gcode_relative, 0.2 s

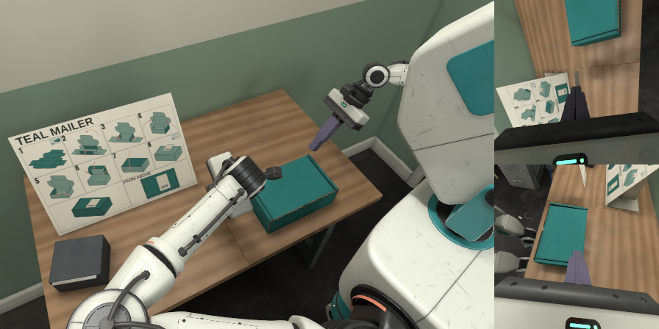R 464 -190 152, 11 56 -82, 98 -19 0, 0. L 481 160 203, 51 -10 -86, -84 17 -52, 0. Base. Camera 93 413 890, 46 -42 -78, -63 -77 4

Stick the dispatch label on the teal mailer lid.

T1 G91 G1 X0.0 Y0.0 Z0.0 A0.0 B0.0 C0.0 S0.2
T2 G91 G1 X-11.6 Y-45.9 Z-0.3 A-0.5 B-2.0 C0.6 S0.0
